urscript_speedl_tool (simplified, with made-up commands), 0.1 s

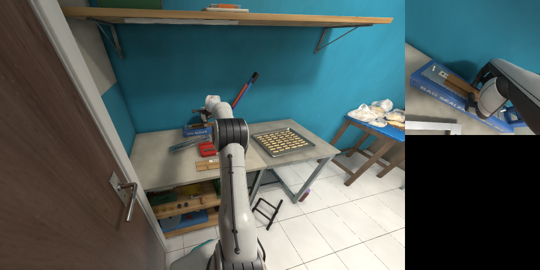R 7 552 893, -3 99 11, -19 -11 98, 6, tips 24 46 154, 26 84 156, 9 64 89, -14 60 80, -31 60 72. Camera 1423, 0 59 81, 100 0 0

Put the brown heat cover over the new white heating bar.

speedl(in_tool([-0.002, -0.006, 0.006, 0.30, 0.00, 0.01]), a=5)
rq_move(255)
set_thumb([0.000, 0.000, 0.000])
set_index([0.000, 0.000, 0.000])
set_middle([0.000, 0.000, 0.000])
set_ring([0.000, 0.000, 0.000])
set_little([0.000, 0.000, 0.000])
